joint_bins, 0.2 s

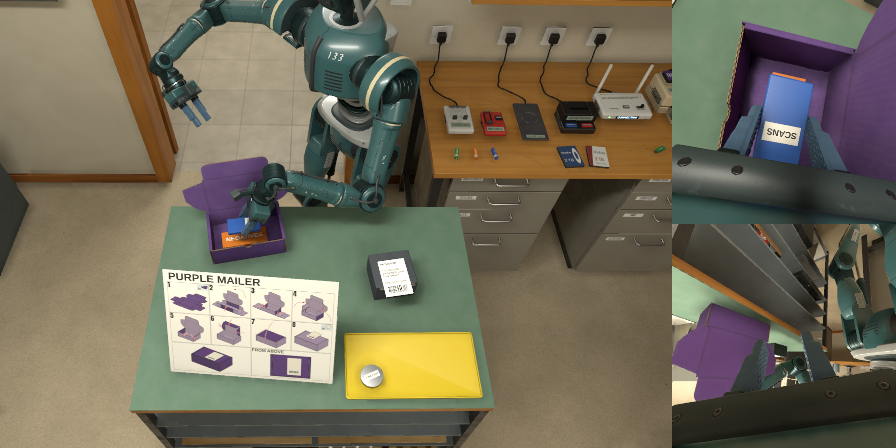R joints 51 67 -58 96 123 -76 78, 421 -242 1030, -11 74 -66, -88 -38 -28, 40. L joints 30 19 -24 102 32 -92 1, 533 142 970, 41 -24 -88, -50 -87 0, 51. Torso joints 487. Base. Camera 971 1011 2269, -40 -43 -81, -76 65 2

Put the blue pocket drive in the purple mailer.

128 128 128 128 128 128 128 92 120 127 124 117 123 145 124 88 128 128 128 128
